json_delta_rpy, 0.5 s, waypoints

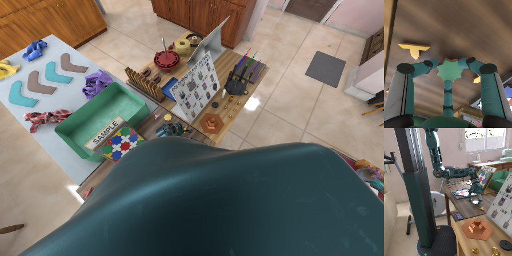R 398 -54 27, 0 0 -100, -52 85 0, 48, tips 0 -32 152, 27 16 152, -29 17 152. Base. Camera 85 -24 850, 37 -16 -91, -40 -92 0

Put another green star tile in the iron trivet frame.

{"arm": {"position": {"x": -54.8, "y": 41.3, "z": 27.2}, "rotation": {"roll": 0.0, "pitch": -0.1, "yaw": -0.4}, "grip": 0.22, "thumb": {"thumb_x": 0.0, "thumb_y": 10.1, "thumb_z": -3.1}, "index": {"index_x": -13.1, "index_y": -7.5, "index_z": -4.6}, "middle": {"middle_x": 13.2, "middle_y": -7.9, "middle_z": -4.5}}}
